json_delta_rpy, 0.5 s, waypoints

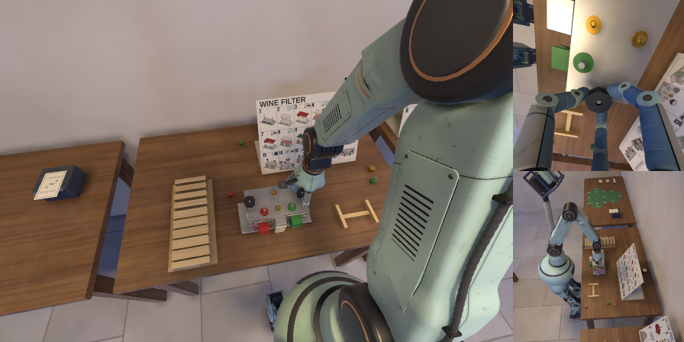R 335 -11 135, 0 0 -100, 96 -27 0, 29, tips 0 -22 145, 23 9 145, -15 15 145. Base. Head -10 56. Camera 39 197 754, 55 -10 -83, -17 -98 0

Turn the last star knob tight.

{"arm": {"position": {"x": 0.3, "y": 1.1, "z": 0.0}, "rotation": {"roll": 0.0, "pitch": 0.0, "yaw": 13.8}, "grip": 0.10, "thumb": {"thumb_x": 0.0, "thumb_y": 28.4, "thumb_z": -16.5}, "index": {"index_x": -39.1, "index_y": -15.4, "index_z": -26.3}, "middle": {"middle_x": 28.8, "middle_y": -27.0, "middle_z": -26.5}}, "base": {"forward": 0.8, "left": -1.0, "turn_left": 0.0}}
